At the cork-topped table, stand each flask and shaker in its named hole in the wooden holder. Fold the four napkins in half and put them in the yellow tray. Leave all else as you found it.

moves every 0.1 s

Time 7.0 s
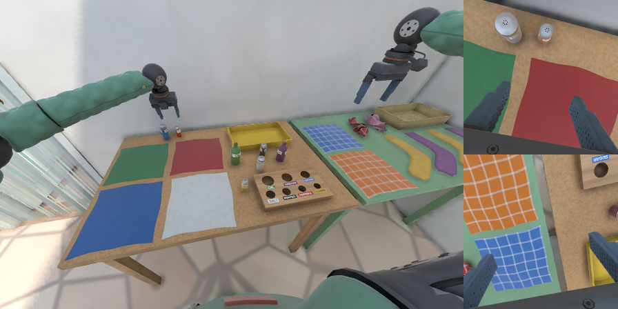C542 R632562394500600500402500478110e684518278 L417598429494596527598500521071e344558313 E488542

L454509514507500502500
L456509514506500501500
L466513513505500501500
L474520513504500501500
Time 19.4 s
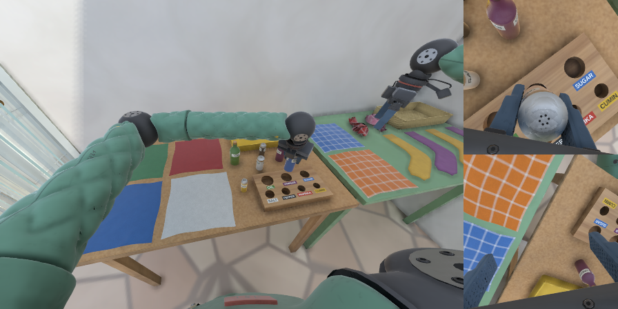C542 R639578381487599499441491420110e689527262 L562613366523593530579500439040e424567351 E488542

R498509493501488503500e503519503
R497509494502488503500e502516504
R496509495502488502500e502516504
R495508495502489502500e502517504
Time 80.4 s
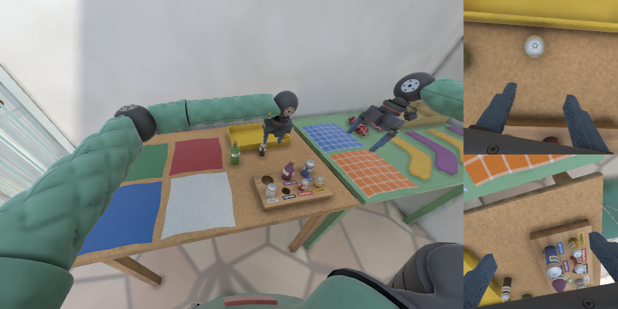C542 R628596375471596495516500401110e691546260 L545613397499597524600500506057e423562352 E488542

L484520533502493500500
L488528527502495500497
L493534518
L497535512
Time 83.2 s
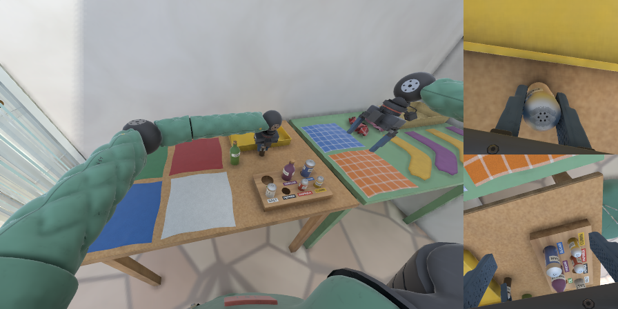C542 R628596375471596495516500401110e691546259 L540638411498597525599499512033e424573350 E488542

L500493499e508505500
L500487499e508500501
L499481498e507494502
L499473498e505489502
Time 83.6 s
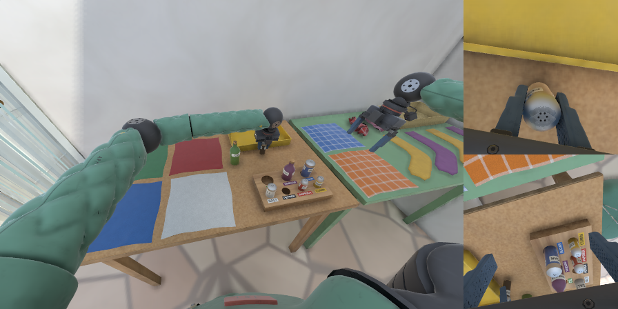C542 R628596375471596495516500401110e691546259 L540633411498597525599499512033e424572351 E488542

L499465498e505487502
L499459499
L499456497
L500456493
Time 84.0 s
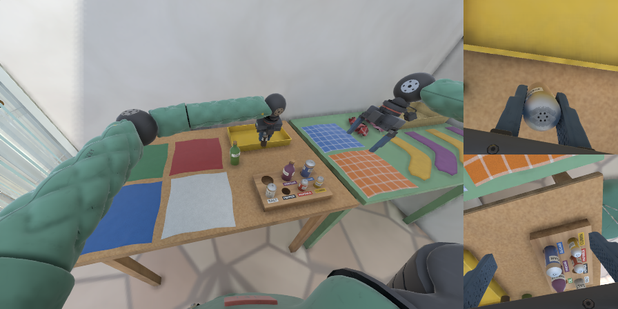C542 R628596375471596495516500401110e691546259 L540617410498597525599499512033e423564351 E488542

L501465483
L502475471
L503486459
L503493453e501505500
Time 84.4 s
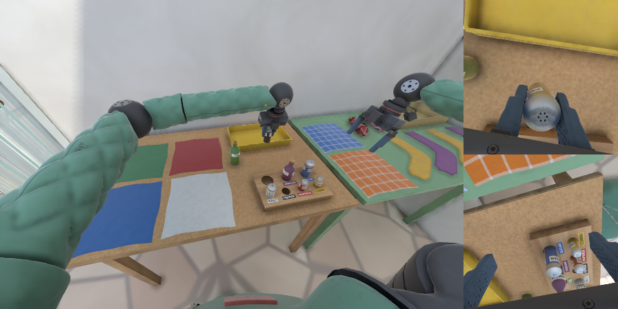C542 R628596375471596495516500401110e691546259 L541607399498597525599499512033e420558352 E488542

L503496449
L503497450
L503497450
L504497449
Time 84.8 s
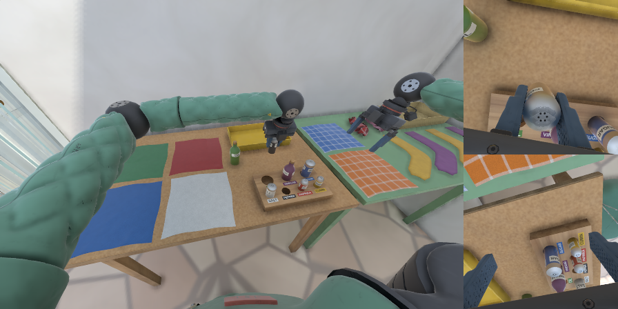C542 R628596375471596495516500401110e691546260 L543605378498597526599499512033e419559351 E488542

L507498450
L510499453e517506502
Re499503507 L517501455e524508502
L523504458e532509502
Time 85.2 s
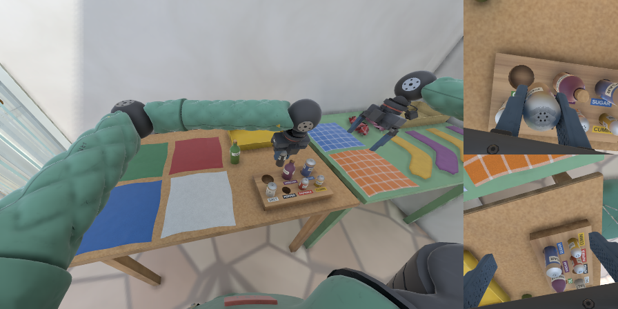C542 R628595375471596495516500401110e691546260 L547604360498597525599499512033e424559352 E488542

L522510466e532510501
L517521473500500500500
L509527484
L504532492
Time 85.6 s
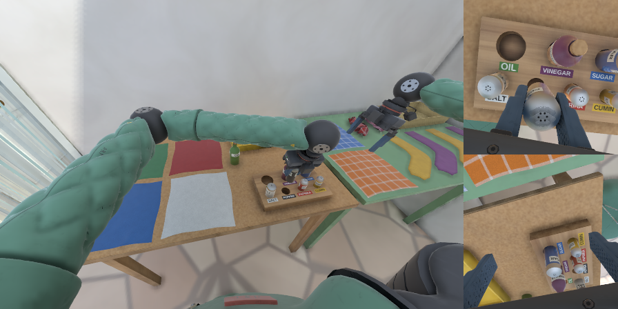C542 R628596375471596495516500401110e691547260 L556612347497597525599500512033e433565353 E488542

L500530497
L499525498
L499519499
L499511499
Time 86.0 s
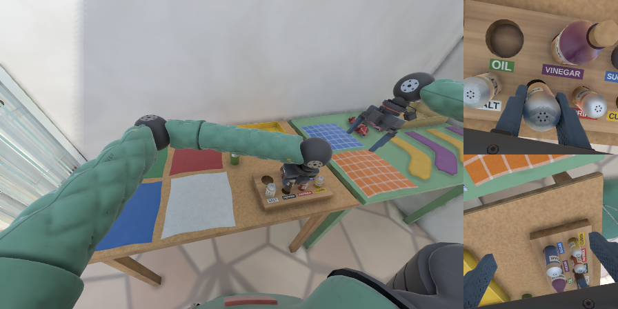C542 R628596375471596495516500401110e691547260 L557626346497597525599500512033e434571352 E488542

L499505499
hold
hold
hold
hold
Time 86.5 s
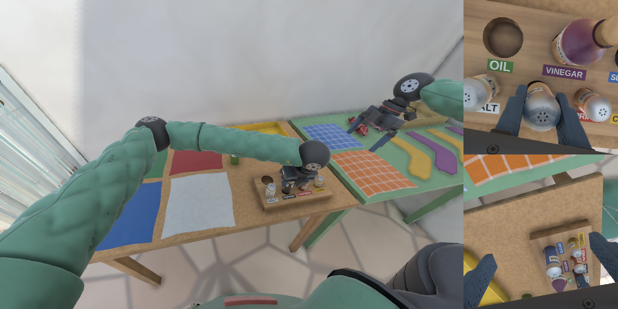C542 R628596375471596495516500401110e691547260 L556628346497597525599500512033e433571352 E488542

L498500498e502507499
L498502498
L498503498
L499502498
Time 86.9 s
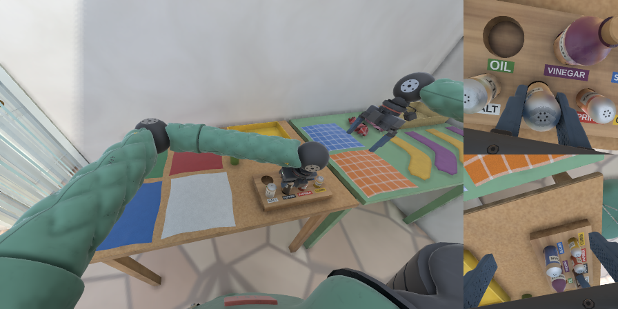C542 R628596375471596495516500401110e691547260 L556629346497597525599500512033e433573351 E488542

L500502498
L500502499
L499502499
L499502499
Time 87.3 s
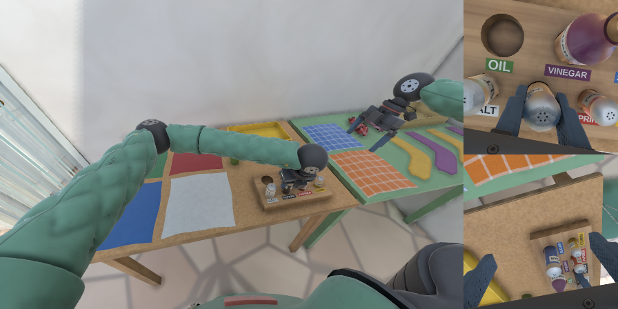C542 R628596375471596495516500401110e691547260 L556631345497597525599500512033e433574351 E488542

L499502499
L499501499
L499501499
L500502499
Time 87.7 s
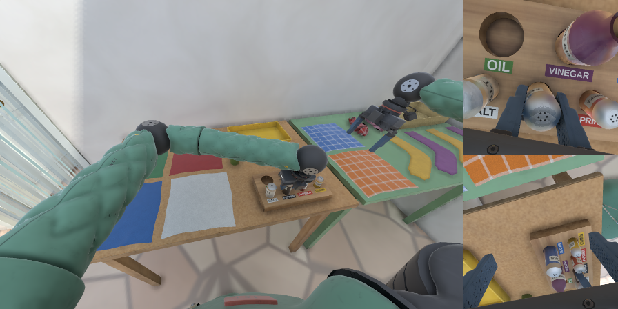C542 R628596375471596495516500401110e691547260 L556632345497597525599500512033e433575351 E488542

L500502499
L499502499
L499502499
L499502499
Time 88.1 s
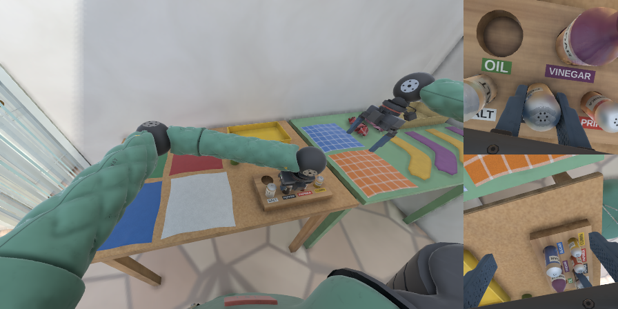C542 R628596375471596495516500401110e691547260 L556634346497597525599500512033e433575351 E488542

L499502499
L499501499
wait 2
L499499499500500500516
hold
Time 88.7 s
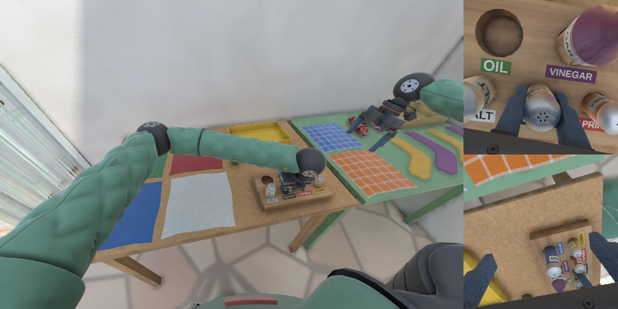C542 R628596375471596495516500401110e691547260 L556635346497597525599500512033e433576351 E488542

hold
hold
hold
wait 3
L500494498
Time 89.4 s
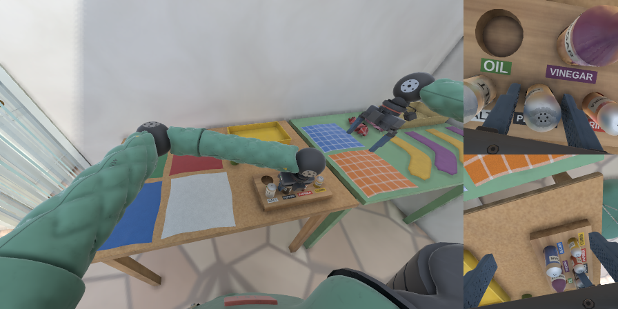C542 R628596375471596495516500401110e691547260 L556635346497597525599500512049e433576351 E488542

L500489498
L499481498
L499474498
L500466498
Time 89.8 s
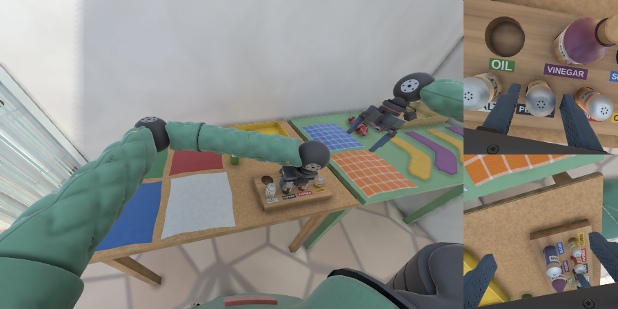C542 R628596375471596495516500401110e691547260 L556626345497597525599500512049e433572352 E488542

L499459497e504486502
L498454498
L497453499500500500503
L491462505500501500500e494461502
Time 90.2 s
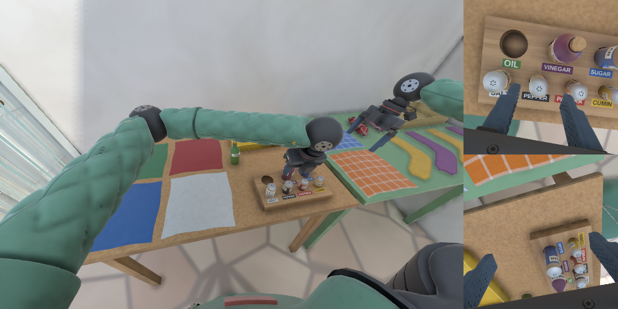C542 R628596375471596495516500401110e691547260 L556609345498597525599499512049e433563353 E488542

L482472512500501500506e482461501
L473482521499501499500e472480499
L466493527499501500504
L463497531499502500500
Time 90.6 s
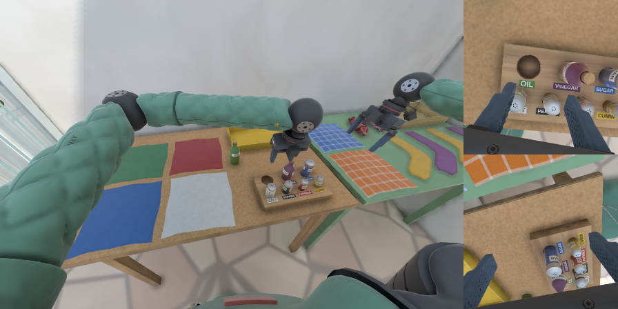C542 R628596375471596495516500401110e691547260 L543601355498597524599499510059e420551352 E488542

L462499531499502500504
L462500531499502500500
L462499531499502500504
L462499531
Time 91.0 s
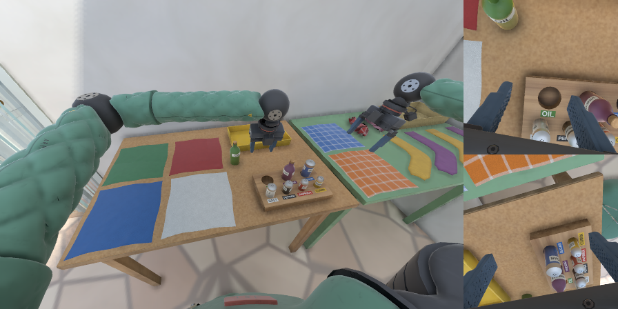C542 R628596375471596495516500401110e691547260 L529602368499597523600499507067e403552348 E488542

L462499531500501500504
L462499532499502500500
L464500530499502500504
L466504529
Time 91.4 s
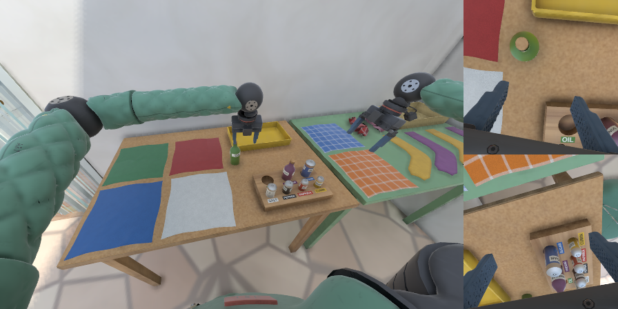C542 R628596375471596495516500401110e692547260 L511602384500598521600499505075e389552344 E488542

L470510526500501500500
L480521521
L488532516
L495538511
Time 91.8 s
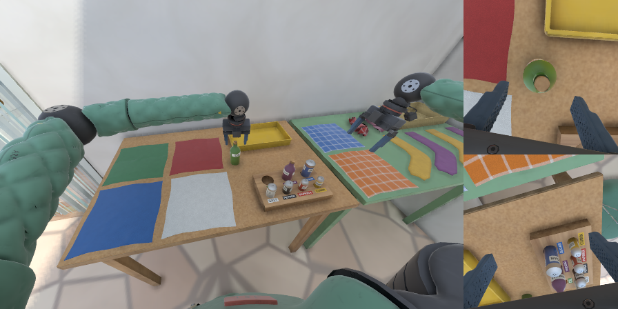C542 R629596375471596495516500401110e692547260 L503614393500598521600499504075e383557341 E488542

L498539508
L500533506
L499526504500500500500
L499517503
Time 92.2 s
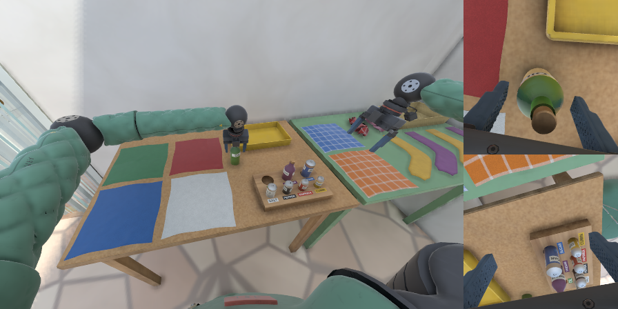C542 R629596375471596495516500401110e692547259 L503627395500598521600499504075e384565341 E488542

L499511501
L499504500
hold
hold
L500498499500500500493
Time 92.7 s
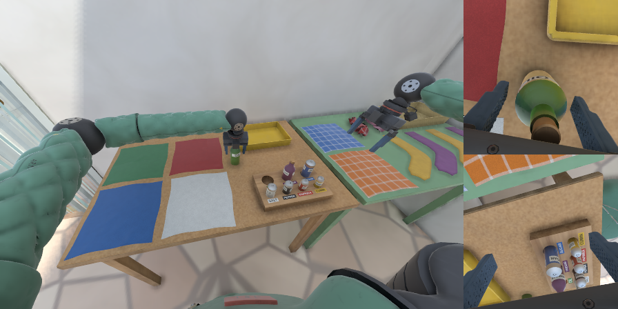C542 R629596375471596495516500401110e692547259 L503630396500598521600499504075e384567341 E488542

hold
L499498499500500500493
hold
L499498499501500500493
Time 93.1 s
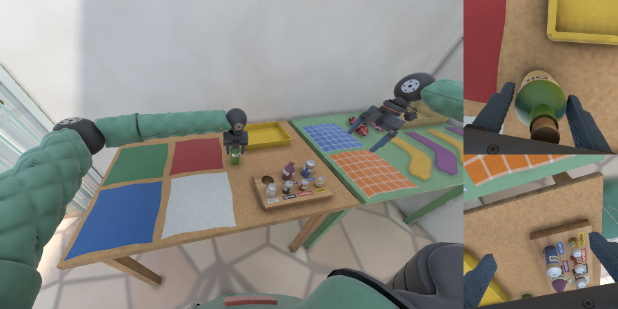C542 R629596375471596495516500401110e692547260 L503630396500598520600500504061e385567341 E488542

hold
L500499499500500500493
hold
L500499499500500500493
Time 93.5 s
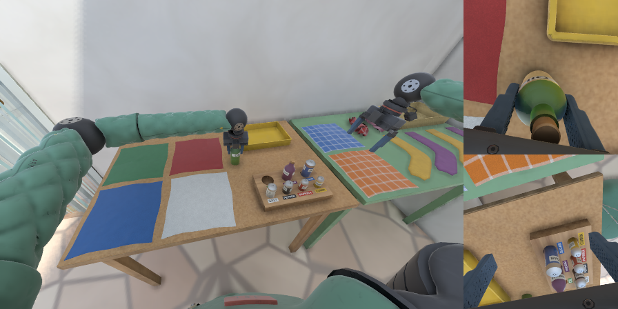C542 R629596375471596495516500401110e692547260 L503630396499598521600500504051e385567341 E488542

hold
hold
L499494499500500499504
L499489499
L499480499500500500500
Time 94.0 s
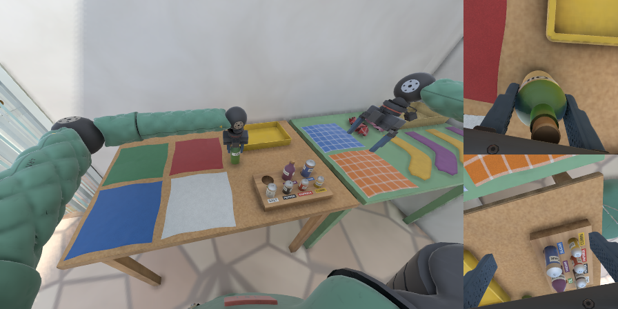C542 R629596375471596495516500401110e692547259 L503628396500598521600499504051e384566341 E488542

L500473498
L502468495
L506469491
L514475484500502500500
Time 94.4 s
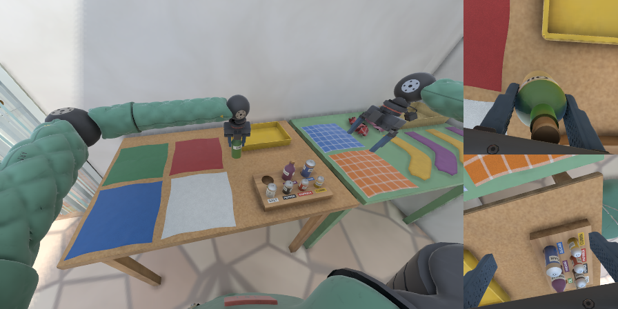C542 R629596375471596495516500401110e692547259 L505615394500598521600500503051e385559342 E488542

L522484476500504500500
L529492469500505500500e521504508
L532496465500505500500
L533498465500504500500
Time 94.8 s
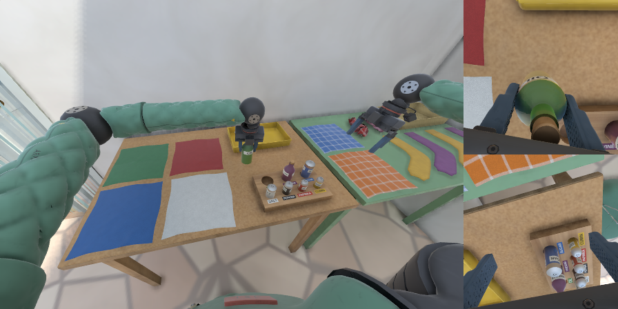C542 R629597375471596495516500401110e692547259 L518614380501598521600500496051e392560345 E488542

L533498465500504500500
L533497464500505499500
L533497464500505499500
L530498468500504500500
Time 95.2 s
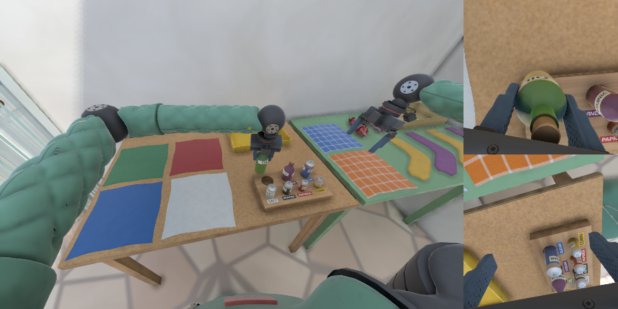C542 R628597375471596495516500401110e691547260 L533614366503598520599499489051e403560348 E488542

L527500471500504500500
L517507481500503500500
L507513490
L502513495
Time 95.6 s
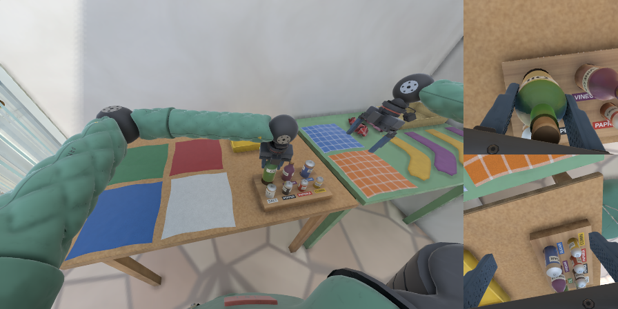C542 R628597375471596495516500401110e691547260 L539617359503598520599500486051e411562350 E488542

L500509498
hold
L499499499
hold
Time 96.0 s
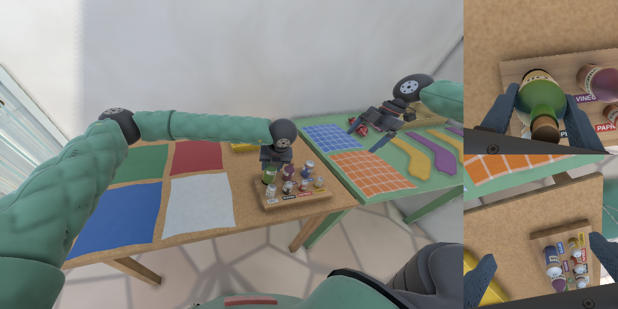C542 R628597375471596495516500401110e691547260 L540620359503598520599500486051e412563350 E488542

hold
hold
L499499499501500500500
L498501498
L498501498
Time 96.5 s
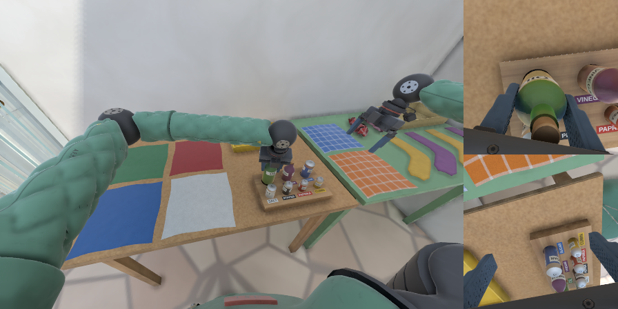C542 R628597375471596495516500401110e691547260 L539621359503598521599500486051e411564350 E488542

L499501499
L500501499
L499501498
L499501498
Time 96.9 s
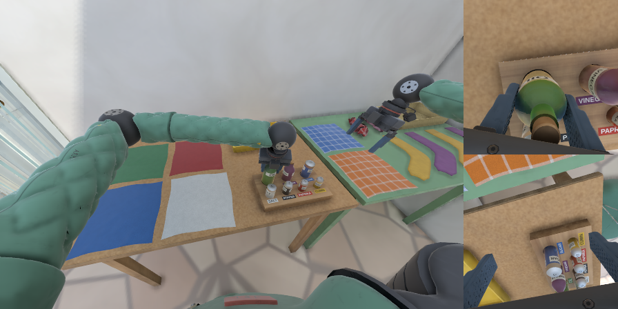C542 R628597375471596495516500401110e691547260 L539623359503598521599500486051e411564350 E488542

L499501499
L499501499
L499501499
L500501499
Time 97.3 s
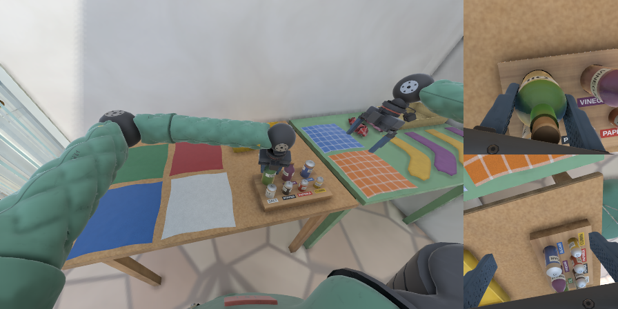C542 R628597375471596495516500401110e691547260 L539624359503598521599500486051e411565350 E488542

L500501499
L499501499
L499501499
L499501498
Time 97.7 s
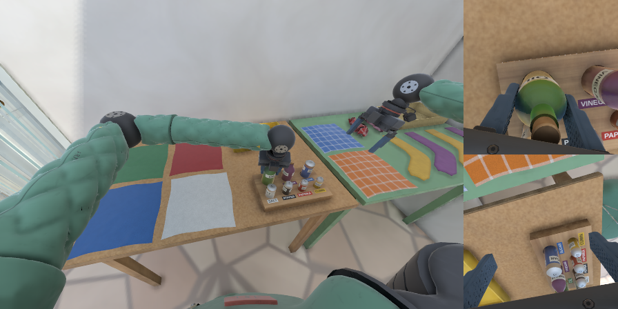C542 R628597375471596495516500401110e691547260 L539626359503598521599500486051e411566350 E488542

L499502498
L499502499
L499501499
L499501499
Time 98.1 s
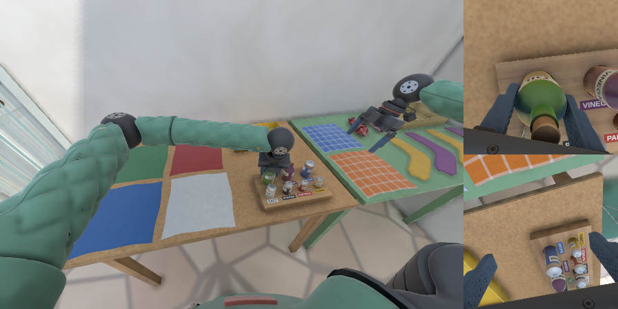C542 R628597375471596495516500401110e691547260 L539628359503598521599500486051e411567349 E488542

L500500499
L499497499
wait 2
L500498498
hold
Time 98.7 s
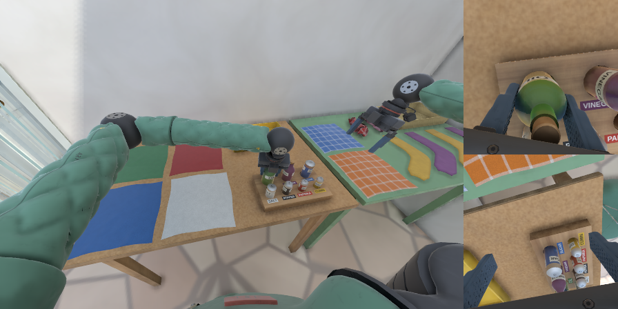C542 R628597375471596495516500401110e691547260 L539628359503598521599500486051e411567349 E488542

hold
L499498499500500500519
hold
hold
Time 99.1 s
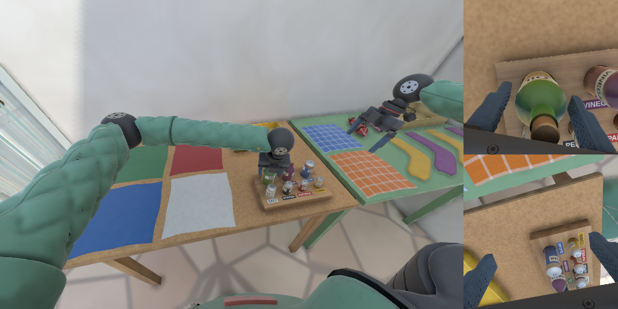C542 R628597375471596495516500401110e691547260 L539628359503598521599500486070e411567350 E488542

L500499499
hold
hold
hold
R499497499 L499497499
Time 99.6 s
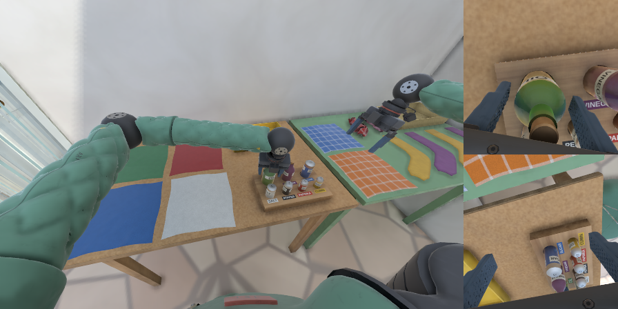C542 R628597375471596495516500401110e691547260 L539628359503598521599500486070e412567350 E488542

R499492499e499495506 L499492499e503496500
R499484498e499487506 L499485499e503488500
R499477498e499479506 L499478499e503481500
R499472498e499476506 L499473498e503477501
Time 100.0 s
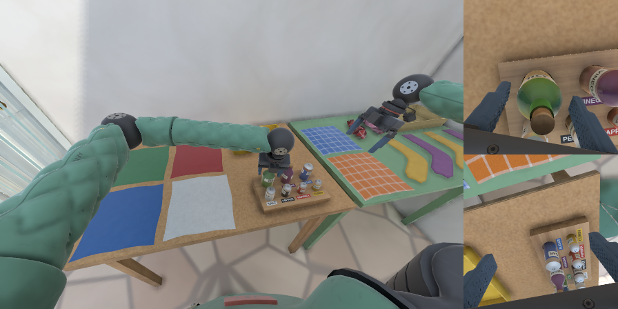C542 R628597375471596495516500401110e691547259 L539628359503598521599500486070e411567349 E488542

R499472499e499480507 L499472498e504478501
R499474499e499483507 L499474499e503480500
R499476499e499481506 L500477499e504481500
R500477499e499479506 L500477499e504480500
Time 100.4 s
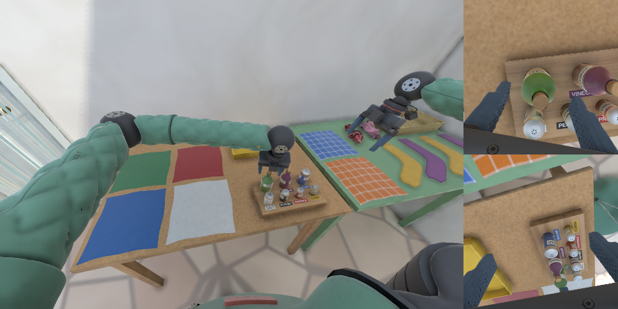C542 R628595375471596495516500401110e691547260 L539626359503598521599500486070e411566350 E488542

R500476499e499478506 L499476499e503479500
R499479498e499478506 L499480499e503482500
R498485498e499481506 L499486498e504487500
R499492499 L499493498
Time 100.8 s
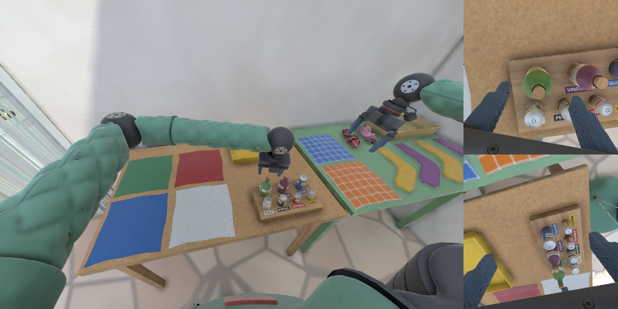C542 R628597375471596495516500401110e691547260 L539628359503598521599500486070e411567349 E488542

hold
hold
hold
hold
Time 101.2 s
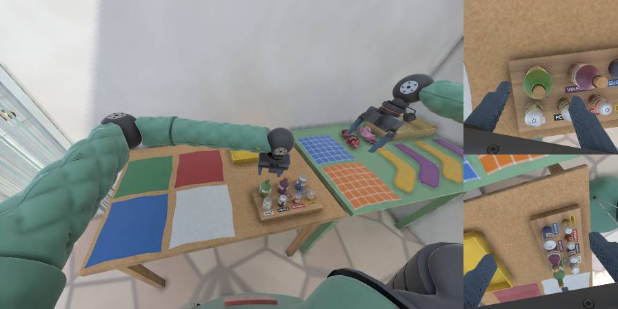C542 R628597375471596495516500401110e691547259 L539628359503598521599500486070e411567349 E488542

R494498499 L496497499500499500500
R489500500500500499496 L492497499500497500497
R483502503 L487498500500494500500
R476503506501500499491 L482498501499492499500
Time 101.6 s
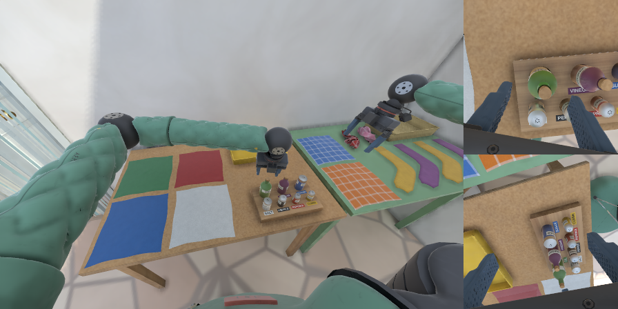C542 R624598376472596495516500401106e691547262 L536628359502598521600500491067e409567349 E488542

R467505508501500498500 L475498502498489499500
R461506509500500497493 L470497502498486500495
R456507511500499497500 L466497502498484500500
R454508512501499497495 L465497502498483500496
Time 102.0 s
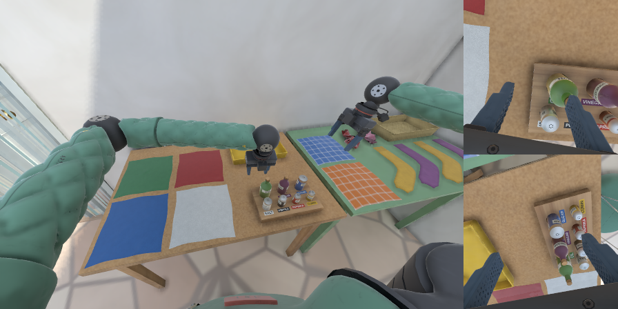C542 R609601380476597496516500401094e689550275 L524627361499598518599499511062e399568346 E488542

R452508512501500497500 L464497502498483500500
R452508512501500497494 L464497503498483500497
R453508511501500497500 L464498504498484500500
R452508511501499497494 L464499506498483500500
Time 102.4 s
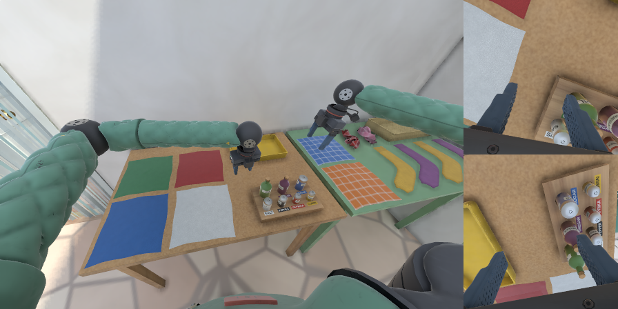C542 R588606386480598497517500401083e683556293 L509627362495599514593499536055e386569341 E488542

R452508512501499497500e478511549 L463501509499483499500
R452509512500500497494 L463502512499483498500
R452508512501500497500 L462503515499483498500
R453509511501500498497 L463503517499483499500
